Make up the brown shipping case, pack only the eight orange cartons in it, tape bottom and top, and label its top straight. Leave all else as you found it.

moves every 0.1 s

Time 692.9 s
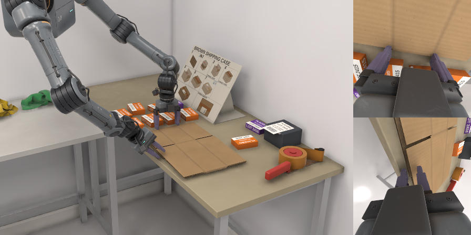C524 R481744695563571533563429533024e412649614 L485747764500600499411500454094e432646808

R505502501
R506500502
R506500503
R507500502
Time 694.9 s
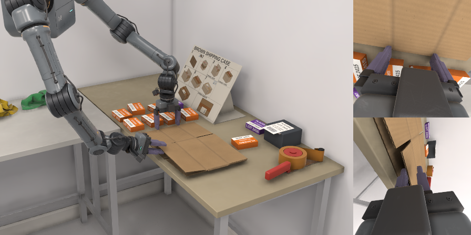C524 R484738696584530546527405514024e404658624 L485747764500600499412500453094e433646808

R503500501503493498500
R505500500503492500500
R505501500503491500500
R504501501503488501500
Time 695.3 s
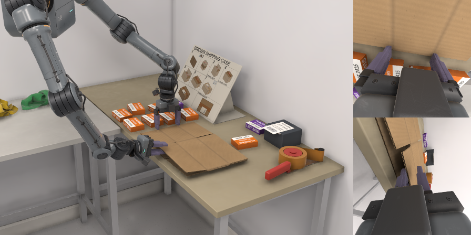C524 R486739697577527558524404513024e406657624 L485747764500600499412500452094e432646808

R503500500504486502500
R501500498504485502500
R501500498504484502500
R501501498504484502500
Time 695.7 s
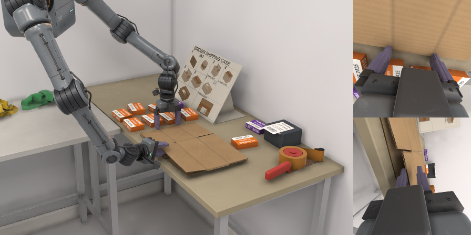C524 R486739697560525576524404512024e411654624 L485747764500600499412500452094e432646808

R500500498503485502476
R499500498502491502500
R499500497
R499500497500500500500
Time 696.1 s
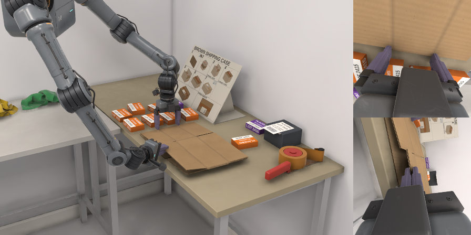C524 R486739697550524583524404513003e414654626 L485747764500600499412500453094e432646808

R500499498
R498500497
hold
hold
R498495498501500499500 L498507500
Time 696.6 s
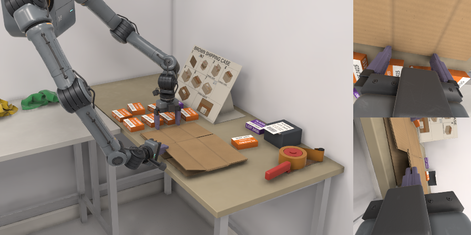C524 R486738697551523583523404513002e414654626 L485747764500600499412500453094e432646808

R497490498502500498500 L498505499
R497487499502500497500 L498504499
R496484500503500495500 L498503498
R495481503504500493500 L498501498
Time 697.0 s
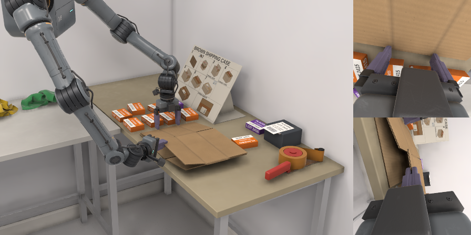C524 R485732698552516584516402509002e413653622 L485746764500600500412500453094e433646808

R494480505505500492500e498500500 L498500499
R494478510506499491500e498502503 L499499500
R493476514506499490500e496502502 L500498500
R490475517505500493500 L500497500
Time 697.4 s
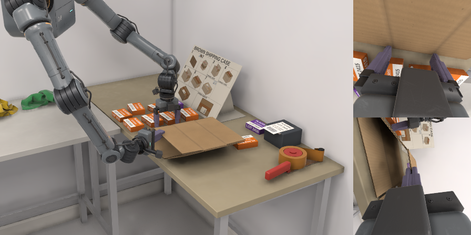C524 R482722702554504584503400502002e412653621 L485745764500600500411500453094e433646808

R490475520503500496500 L500497500
R490474522502499498500 L500498500
R489475523 L499498501
R487478525 L499498502
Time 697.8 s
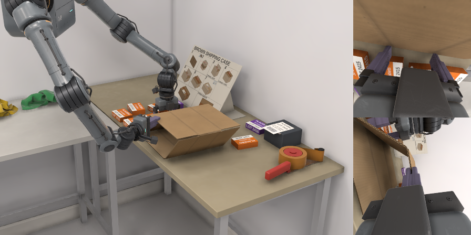C524 R477711712554501584500400501002e414649616 L485744764500600500411500454094e432645809

R486480527 L499499503499500499500
R486483528 L499501503491500496500
R485486529 L498502503483499492500
R484489529e505503510 L498503503481499490500
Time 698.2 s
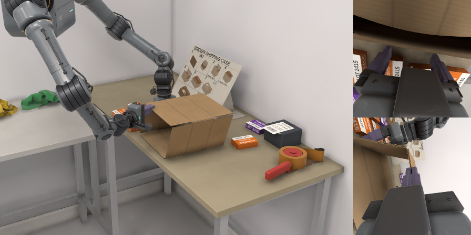C524 R470704724554501584501400501002e416648616 L484744766508598484412500453094e426645817

R485492528 L499502502482500490500
R487495526 L500502500483500491500
R487497525 L500502501483500492500
R488499523 L499502502485500492500
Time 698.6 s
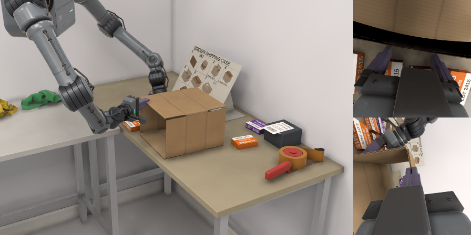C524 R464702735554501584500400501002e416650621 L484745766521589459411500454094e415644827

R489500520 L498499504488500494500
R491501516 L493484512493500497500
R494502513 L489467523
R495502512 L486461530
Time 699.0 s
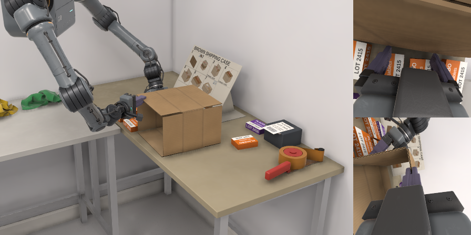C524 R461702742554500584500400500002e415653626 L480735773525584452412500453094e408638836

R495503510 L484463531500500500500
R494504510 L482465532
R493505512 L483464533
R490508517 L484463532
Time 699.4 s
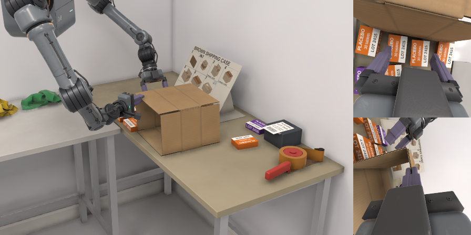C524 R458703748554499584498400499002e414655631 L473719787526584452412500453094e401621850

R488512521 L484463530501500501500
R486517525e493509527 L486465526506500503500
R486522525e491509529 L489467522511500506500
R488524521e489509527 L490468519514500508500
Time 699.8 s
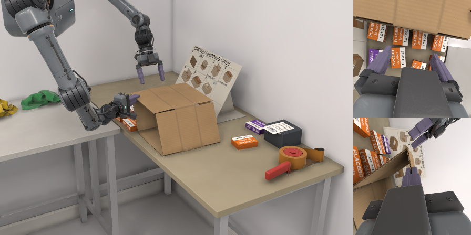C524 R452709759553497585497400498002e410660643 L467703799520591463412500453094e399600857

R491523516 L490467517515500508500
R494516510 L491466517516500509500
R497508504 L492468517515500508500
R504497493 L496480510509501505500
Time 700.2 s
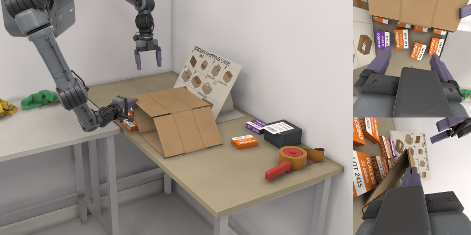C524 R450714763553500585500400500002e406662650 L463689806509598483412500453094e401593858

R509487482
R514481472
R517479467 L500501499501500500500
R519483464
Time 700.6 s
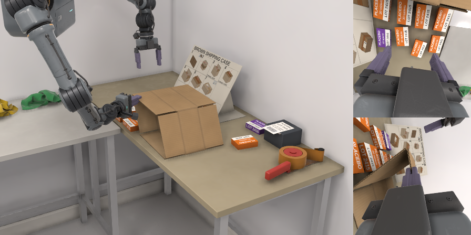C524 R456705751553500585500400500002e412658637 L463688806508599485411500454094e402594857

R519487464
R517492467e509486473
R514495472e507489479
R509498482e503493487
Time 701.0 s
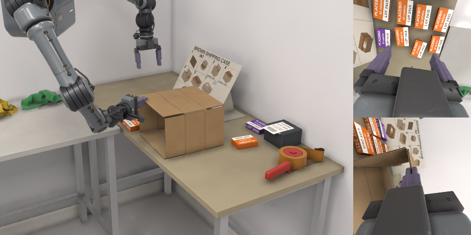C524 R463702737553500585500400500002e416652624 L463688806508599485411500454094e402594857

R504499491
R502500497
R501500499
hold
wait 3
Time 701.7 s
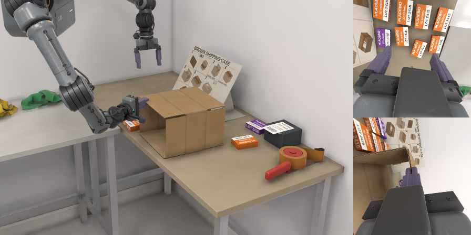C524 R464702736553500585500400500002e416651623 L463688806508599485411500454094e402594857

R499500502
R499501502
hold
hold
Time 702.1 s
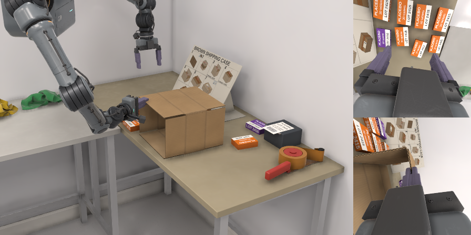C524 R464702736553500585500400500002e416651623 L463688806508599485411500454094e402594857

R500489500
R500478500
R502470499500500501500
R503466500499500502500
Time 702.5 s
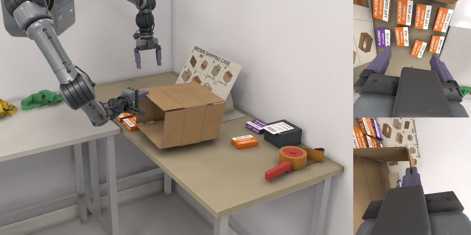C524 R464692736553502584503400501002e418647618 L463688806508599485411500454094e402594857

R505468501497499504500e515480484
R508472502496499507500e517478486
R510472503495500509500e516477487
R510471503495500510500e517475488
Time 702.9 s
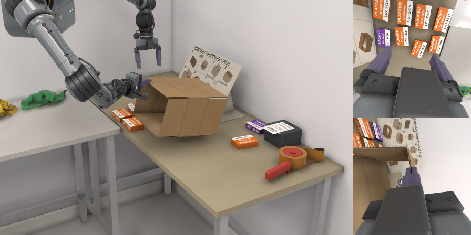C524 R467679737552515584516402508002e425638611 L463688806508599485411500454094e402594857

R513470504494499512500
R516471505493499513500
R517472505492500514500
R517475505492500514500
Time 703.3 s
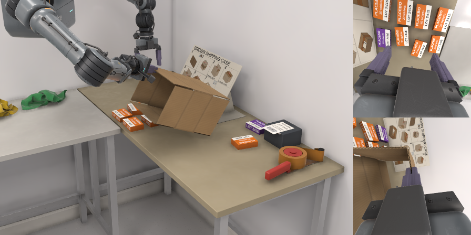C524 R474667739546536581537409519002e435624608 L463688806508599485411500454094e402594857

R518478506492499514500
R519481506492500514500
R521484508492504515500
R523488509492508515500
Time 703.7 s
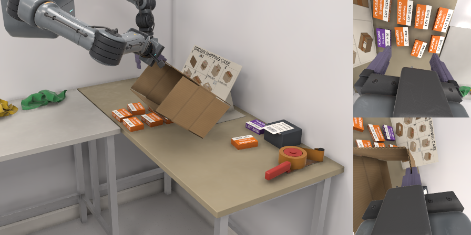C524 R483659742539555574558423527002e445610614 L463688806508599485411500454094e402594857

R525490509493510515500e522475531
R527493508494510516500
R531497506495514516500
R533501504495518516500
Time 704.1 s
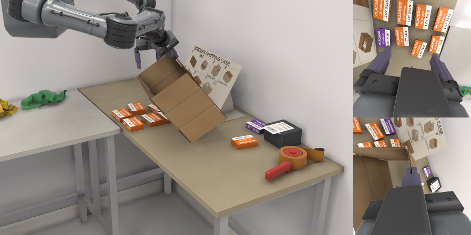C524 R496657746536571561579443520002e454601628 L463688806508599485411500454094e402594857

R534503500496520516500
R536504496498520516500
R535507491500520517500
R534510487501520517500
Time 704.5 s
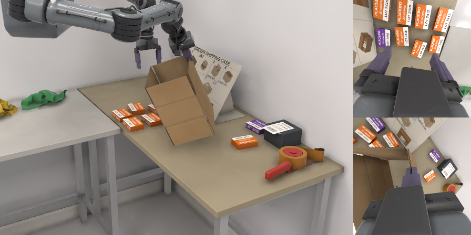C524 R512659743532581548594467494002e457599642 L463688806508599485411500454094e402594857

R533514482502519517500
R531516479503519516500e502499517
R525515476503520513500
R520512475503520510500
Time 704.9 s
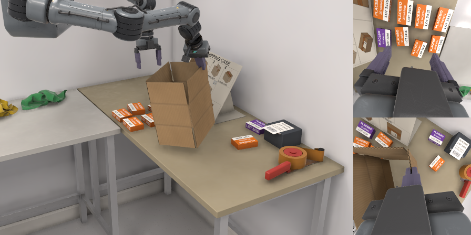C524 R524666734527586543593490464002e457599649 L463688806508599485411500454094e402594857

R515512473503520508500
R512511473503520507500
R507507474503519504500
R503503475501519502500
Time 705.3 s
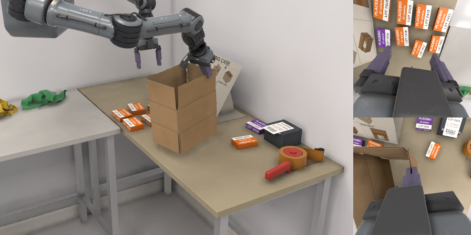C524 R529670722532587538578499437002e456604643 L463688806508599485411500454094e402594857

R499500477500520502500
R497500479500519501500
R497504484500514500500
R497509489500509500500
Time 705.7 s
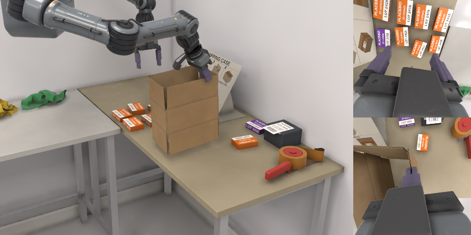C524 R528671714540587529559499419002e454607636 L462688806508599485411500454094e402594857

R497511493501508501500
R498511493501507501500
R499510496500504500500
R499511499
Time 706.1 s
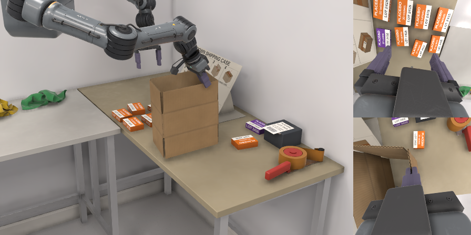C524 R527676712542587526552500415002e453611635 L463688806508599485411500454094e402594857

R500510500
R500508500
R500508500
R500508500500500500538
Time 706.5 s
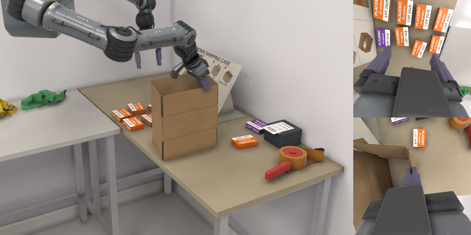C524 R527680712542587526553500415002e452613635 L463688806508599485411500454094e402594857

R500505500
Re501498500
hold
hold
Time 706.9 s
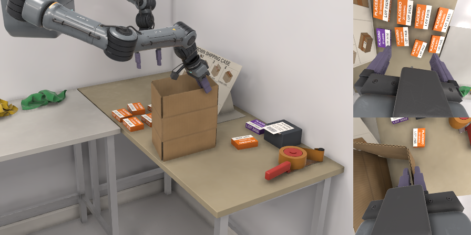C524 R527681712542587526552500415021e452612636 L463688806508599485411500454094e402594857

hold
hold
hold
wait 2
R500497500
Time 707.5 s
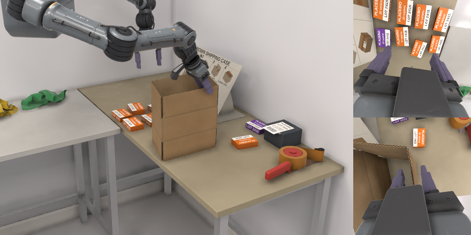C524 R527681712542587526552500415040e452612635 L463688806508599485411500454094e402594857

R497479498
R495464496
R497473497
hold
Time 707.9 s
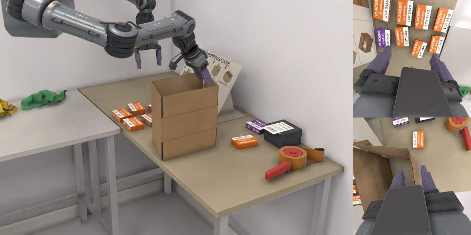C524 R526671710542587526552500415040e453609633 L463688806508599485411500454094e402594857

R499499501
hold
L500499500
R500496500e500494499 L500496500e500494500
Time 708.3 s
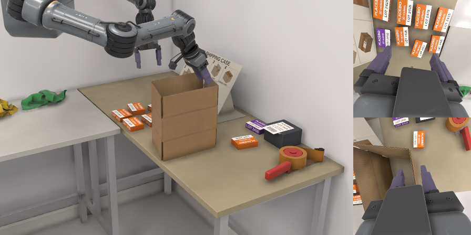C524 R525670711542587526552500415040e453608633 L462688806508599485411500454094e402594857

R500489500e500487499 L500489500e500487500
R501482500e500481499 L501482500e500481500
R500477500e500478499 L500477500e500477500
R500473500e501476499 L500472500e499474501
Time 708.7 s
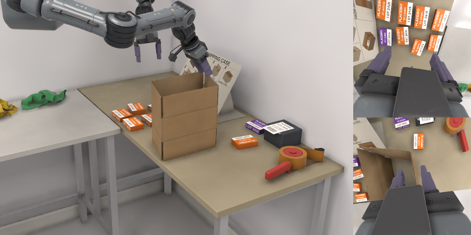C524 R526661711542587526552500415040e453601633 L462679806508599485411500454094e402586858

R500477500e500480500 L500477500e499479500
R500481500e500481500 L500481500e500481500
R500482500e500481500 L500482500e500481500
R501482500e500482499 L501481501e500481500
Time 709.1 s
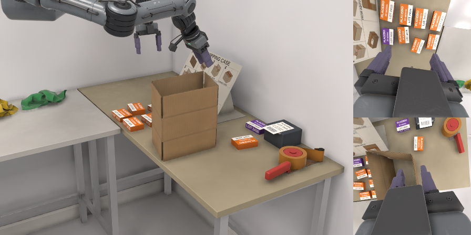C524 R526652711542587526552500415040e453591633 L463670806508599485411500454094e402577858

R500483500e500483499 L499484500e499483500
R499484500e499484499 L500484500e500484500
R500483500e499482500 L500483500e500483500
R500486500e499482500 L500486500e500484499
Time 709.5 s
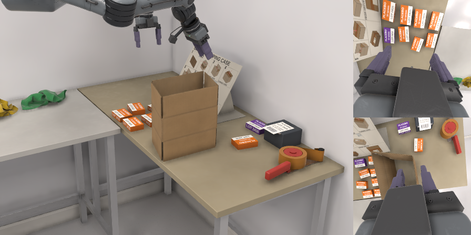C524 R526644711542587526552500415040e453584633 L463662806508599485411500454094e402569858

R500493500e499490500 L500493500
Re499499499
hold
hold
